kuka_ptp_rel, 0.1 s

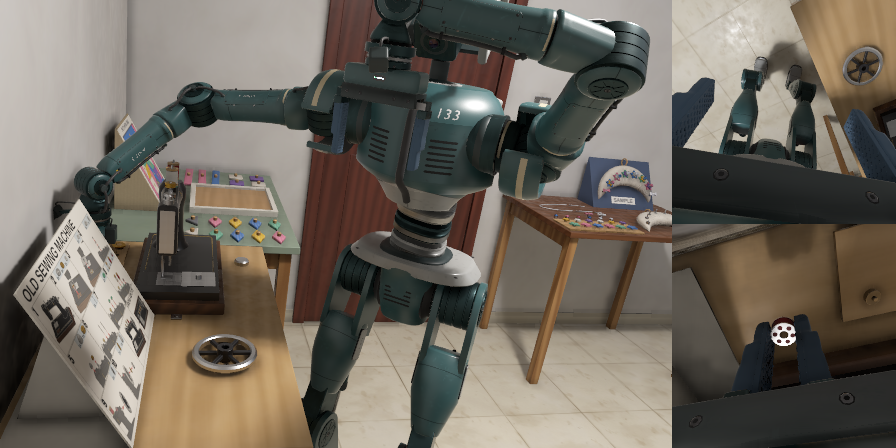R joints 65 80 -100 70 -82 56 -141, 352 -603 69, -1 0 -100, -78 -63 1, 19. L joints 126 20 -98 89 -56 96 -111, 414 44 486, 0 0 -100, 0 -100 0, 110. Torso joints 454. Base. Camera 1168 348 641, -86 -40 -32, -46 88 13

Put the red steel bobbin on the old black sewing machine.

R: PTP_REL {A1 1.79, A2 2.94, A3 1.60, A4 3.85, A5 -2.12, A6 2.98, A7 2.78}
R: GRIP(9.1)
